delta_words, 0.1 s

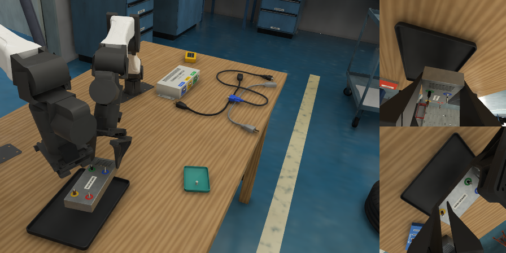R -233 499 595, 13 98 12, 76 -18 63, 15. L -165 553 685, -9 86 -50, 98 -1 -19, 64. Camera 635, 5 53 85, 100 -8 0

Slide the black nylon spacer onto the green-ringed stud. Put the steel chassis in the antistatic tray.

R left 5 down 6 near 18 tipnear 4 ccw 7 tipleft 2 close 1 L left 11 down 7 near 5 cw 3 close 10
